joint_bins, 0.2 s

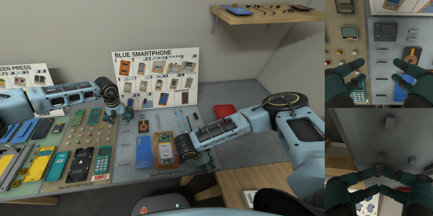R joints 77 38 -120 125 62 -102 89, 285 -239 13, -1 -58 -81, 99 10 -9, 11, tips 19 -14 109, 19 14 109, -19 7 108, -19 -6 108. L joints 93 34 -111 88 -87 71 -37, 512 155 75, 1 0 -100, -1 -100 0, 54, tips 19 35 118, 19 -35 118, -19 -35 118, -19 35 118. Torso joints 689. Base. Head -8 50. Camera 130 -10 601, 64 -8 -77, -13 -99 0

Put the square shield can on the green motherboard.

129 129 128 129 129 127 128 0 128 128 128 128 128 128 128 128 128 128 128 128 128 128 128 128 128 128 128 123 128 128 128 128 128 128 128 128 128 128 128 128 128 128 128 128 128 128
